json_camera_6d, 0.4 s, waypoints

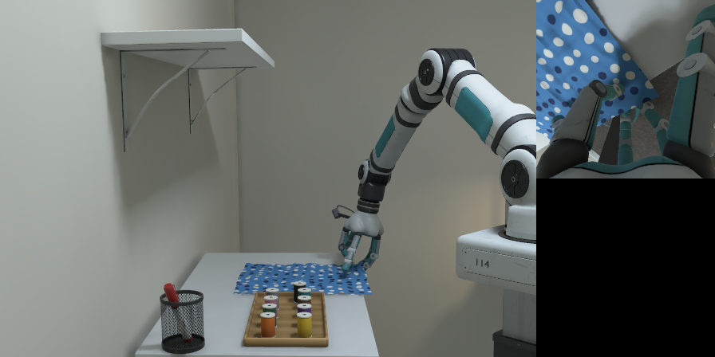R 240 233 1759, -17 98 13, 98 18 -8, 17, tips 0 -16 147, 111 -36 131, 10 14 147, -10 14 147, -110 -35 132. Camera 1410, -2 -99 -12
{"arm": {"position": [0.240, 0.233, 1.759], "rotation": [0.103, -0.119, 0.988, 0.980, 0.182, -0.081], "gripper": 0.017, "thumb": [0.000, -0.016, 0.147], "index": [0.111, -0.036, 0.131], "middle": [0.010, 0.014, 0.147], "ring": [-0.010, 0.014, 0.147], "little": [-0.110, -0.035, 0.132]}}

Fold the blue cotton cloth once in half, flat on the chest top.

{"arm": {"position": [0.244, 0.232, 1.759], "rotation": [0.103, -0.121, 0.987, 0.982, 0.171, -0.082], "gripper": 0.005, "thumb": [0.000, -0.009, 0.145], "index": [0.112, -0.037, 0.130], "middle": [0.005, 0.007, 0.145], "ring": [-0.005, 0.007, 0.145], "little": [-0.112, -0.036, 0.130]}}
